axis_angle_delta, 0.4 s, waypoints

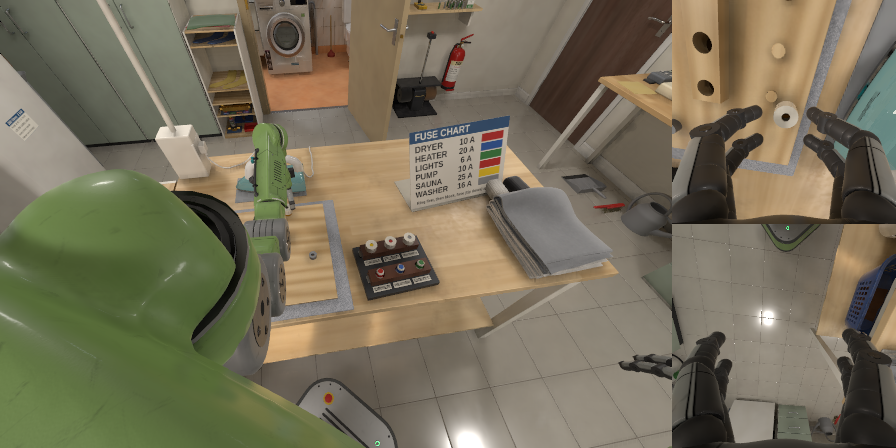R 468 -411 206, 0 1 -100, 58 81 1, 126, tips 18 -74 147, 18 74 147, -18 74 147, -18 -74 147. L 478 563 80, -1 -1 -100, 57 82 -1, 49, tips 18 32 146, 18 -32 147, -18 -33 146, -18 32 147. Base. Head 37 53. Camera 92 47 766, 48 36 -80, 60 -80 0

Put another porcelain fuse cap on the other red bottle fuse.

right position: 0.0 -0.1 -0.1; rotation: 0.80 0.59 -0.02 0.1; ring: 0.0 0.0 0.0
left position: 0.1 0.3 -0.6; rotation: 0.27 -0.09 0.96 2.1; gripper: 4.9; thumb: 0.0 0.0 0.0; index: 0.0 0.0 0.0; middle: 0.0 0.0 0.0; ring: 0.0 0.0 0.0
base: 0.0 0.0 0.0
head: -0.1 0.0
